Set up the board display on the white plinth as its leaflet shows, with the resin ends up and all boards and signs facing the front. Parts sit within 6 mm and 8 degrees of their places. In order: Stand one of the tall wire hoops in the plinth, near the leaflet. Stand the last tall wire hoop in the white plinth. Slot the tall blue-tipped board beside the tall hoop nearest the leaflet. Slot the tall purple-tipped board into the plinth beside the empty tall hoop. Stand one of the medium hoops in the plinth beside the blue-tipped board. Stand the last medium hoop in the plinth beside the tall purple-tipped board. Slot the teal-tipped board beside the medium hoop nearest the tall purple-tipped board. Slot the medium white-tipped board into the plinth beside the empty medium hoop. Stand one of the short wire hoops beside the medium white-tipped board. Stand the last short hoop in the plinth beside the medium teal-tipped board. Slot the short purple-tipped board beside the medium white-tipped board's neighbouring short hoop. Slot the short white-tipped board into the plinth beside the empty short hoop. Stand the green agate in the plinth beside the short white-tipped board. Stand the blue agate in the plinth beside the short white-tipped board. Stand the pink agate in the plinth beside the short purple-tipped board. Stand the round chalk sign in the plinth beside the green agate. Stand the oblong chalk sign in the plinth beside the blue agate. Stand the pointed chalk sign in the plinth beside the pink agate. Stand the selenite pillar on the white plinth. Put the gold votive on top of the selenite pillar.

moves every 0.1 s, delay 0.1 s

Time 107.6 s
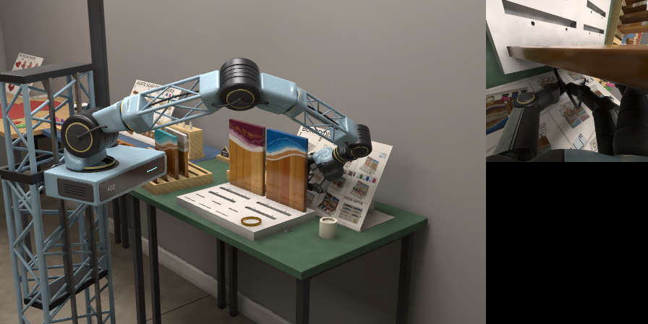C517 R558675766450568554461427556000t500487676i530587678m500507675r470586678e498576687

R504478499499499497500
R504478499499499498500
R504478497498500497500
R504479497498500497500
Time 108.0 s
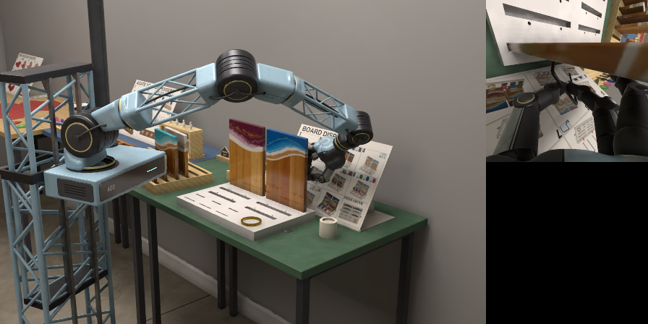C517 R560666766452571553458429557000t500487676i530587678m500507675r470586678e496570687

R505479496498499496500
R507480494497499496500
R507480493497499496500
R507480493497499495500
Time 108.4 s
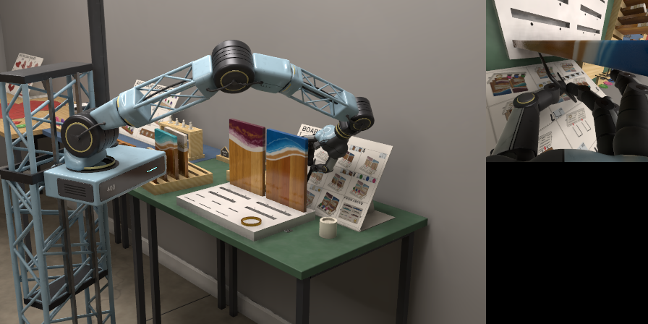C517 R562658764456575550453434559000t500487676i530587678m500507675r470586678e493564688

R508482492497499495500
R508482491497500495500
R509483490497500496500
R509484488496500496500
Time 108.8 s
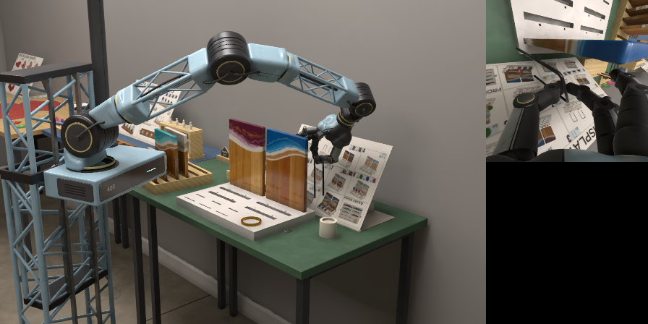C517 R566650760461580546448440561000t500487676i530587678m500506675r470586678e491558689

R510486488496500496500
R510487488496500496500
R509488487497500497500
R508489488497500497500
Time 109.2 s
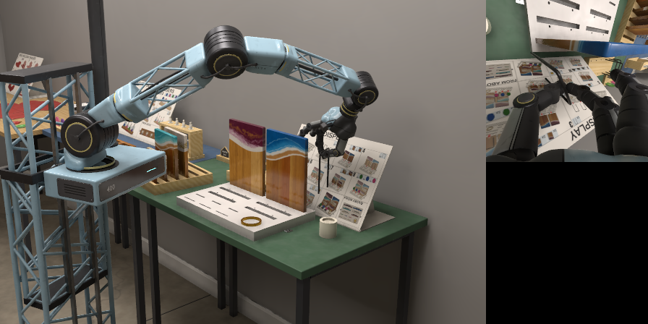C517 R570644755466584542445446564000t500487676i530587678m500507675r470586678e489554690

R507491489
R506493492498500498500
R505495493498500498500
R504495494
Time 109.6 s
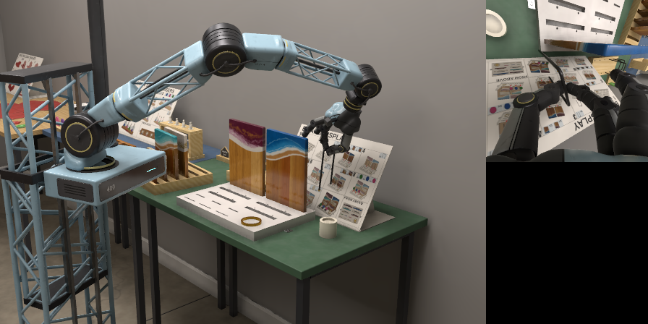C517 R573640751469587539444450566000t500487676i530587678m500506675r470586678e488553690

R503496495499500499500
R503498496
R501498499499500500500
hold
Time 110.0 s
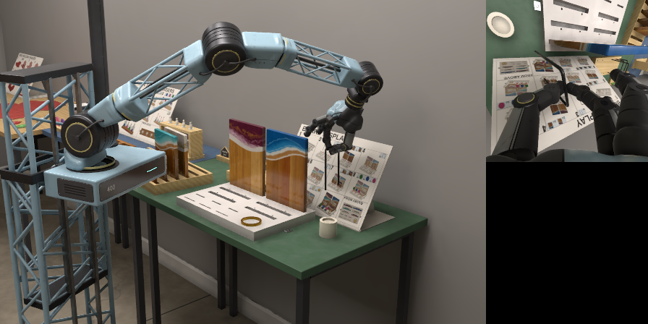C517 R575639749470588538443452567000t500487676i530587678m500506675r470586678e488552690

hold
hold
hold
hold
